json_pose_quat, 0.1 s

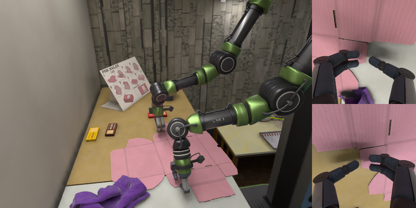R 618 -190 22, -3 21 -98, -8 97 21, 20, tips 0 -19 130, 12 18 131, -12 18 131. L 593 179 15, 1 -20 -98, -9 98 -20, 19, tips 0 19 130, 12 -18 131, -12 -18 131. Base. Camera 740 765 643, -10 -90 -43, -99 13 -4
{"right": {"position": [0.618, -0.190, 0.022], "rotation": [0.010, 0.044, -0.993, -0.105], "gripper": 0.020, "thumb": [0.000, -0.019, 0.130], "index": [0.012, 0.018, 0.131], "middle": [-0.012, 0.018, 0.131]}, "left": {"position": [0.593, 0.179, 0.015], "rotation": [0.002, 0.045, -0.994, 0.102], "gripper": 0.019, "thumb": [0.000, 0.019, 0.130], "index": [0.012, -0.018, 0.131], "middle": [-0.012, -0.018, 0.131]}, "base": [0.000, 0.000, 0.000]}

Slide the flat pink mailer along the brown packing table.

{"right": {"position": [0.621, -0.189, 0.012], "rotation": [0.003, 0.040, -0.994, -0.105], "gripper": 0.021, "thumb": [0.000, -0.020, 0.129], "middle": [-0.012, 0.019, 0.131]}, "left": {"position": [0.592, 0.177, 0.010], "rotation": [-0.004, 0.044, -0.993, 0.105], "gripper": 0.020, "thumb": [0.000, 0.019, 0.129]}}
